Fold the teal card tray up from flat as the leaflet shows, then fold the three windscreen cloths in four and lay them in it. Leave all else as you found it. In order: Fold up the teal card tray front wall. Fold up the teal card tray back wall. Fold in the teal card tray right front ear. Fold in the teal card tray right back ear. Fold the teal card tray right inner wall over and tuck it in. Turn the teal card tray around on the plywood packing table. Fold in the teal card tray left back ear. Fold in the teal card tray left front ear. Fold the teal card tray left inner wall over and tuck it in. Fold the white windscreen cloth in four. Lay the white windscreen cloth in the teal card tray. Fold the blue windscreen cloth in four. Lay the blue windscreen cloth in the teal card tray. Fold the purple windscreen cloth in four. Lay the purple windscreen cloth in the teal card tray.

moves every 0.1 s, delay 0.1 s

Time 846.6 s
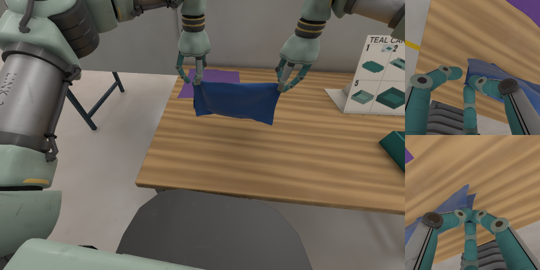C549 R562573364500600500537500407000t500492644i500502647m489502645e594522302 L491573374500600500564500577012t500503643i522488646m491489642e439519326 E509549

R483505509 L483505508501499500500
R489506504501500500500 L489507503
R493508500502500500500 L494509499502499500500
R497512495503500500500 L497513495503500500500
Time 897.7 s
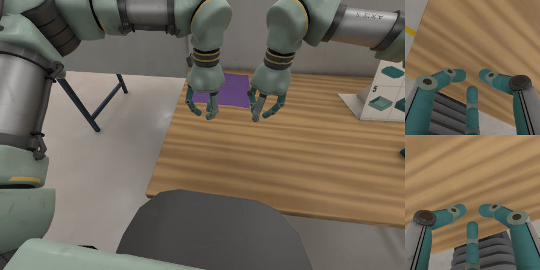C549 R543580339500600500547501412023t500481647i516510646m483510647e601524299 L503580341500600500553500585022t500519647i517490646m484490647e435518324 E509549

R499499500t500499500i501500500m499500500 L498499500t500501500i501500501m499500500
R500499504501500500500t500491500i509505500m492504500 L497500505501500500500t500509500i508496501m492496500
R502500511502500500500t500490500m492505500 L495501513502500500500i508495500m491495500
R504503522504501500500 L491503526504501500500i507496500
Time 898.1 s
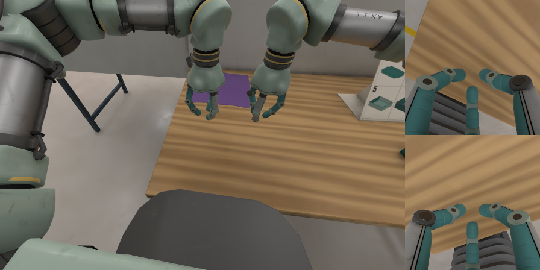C549 R543580340500600501547501412031t500476647i520512646m480511647e601524299 L503580342500600500553500585031t500524647i520488647m480489647e435518324 E509549

R506505533505502500500m497502500 L487505539505501499500t500503500
R508507542506502500500 L483507549506502499500
R508508546507502501500 L482508554507502499500
R508509547508502501500 L481509555508502499500
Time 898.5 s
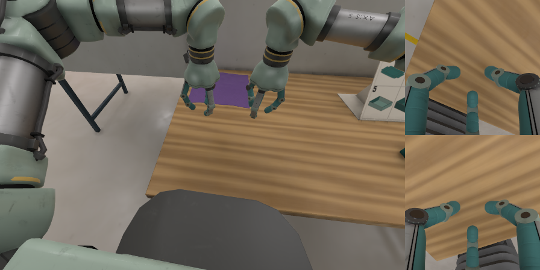C549 R545582350500600505545505411042t500471647i525515646m475514647e598526302 L499582353501600505554496584042t500529647i525486647m475485647e433520324 E509549

R508510546509502501500 L482509553509502499500
R508510544509502500500 L483510551509502499500
R508511543509502500500 L484511549509502499500
R507512541508502500500 L485512548509502499500
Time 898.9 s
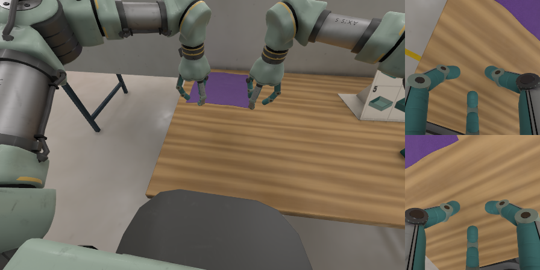C549 R547585364499599513544513411042t500471647i525515646m475514647e595530304 L494585370502599513556488582042t500529647i525486647m475485647e432523325 E509549

R507512540508502500500 L486512546508502499500
R506513538508502500500 L488513544508502499500
R507513536508502500500 L489513542508503499500
R506513534509502501500 L490514539509503499500
